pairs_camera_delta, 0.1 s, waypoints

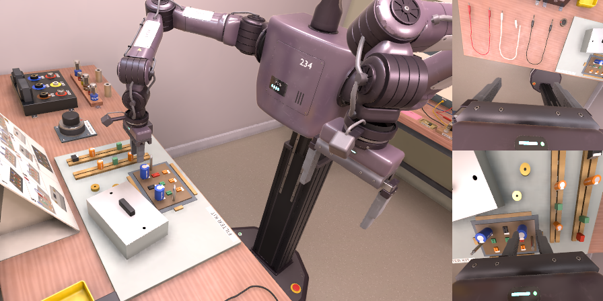R -283 13 1068, -14 80 59, -57 -55 61, 36. L 180 77 552, -14 79 59, -65 -52 55, 110. Base. Camera 789, 14 -80 -59

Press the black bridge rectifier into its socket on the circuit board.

R: position x=-67 y=-18 z=+3 rotation rx=+0.1 ry=-0.4 rz=-0.2 | L: position x=-1 y=+1 z=+0 | base forward=+0 left=+0 turn_left=+0.0
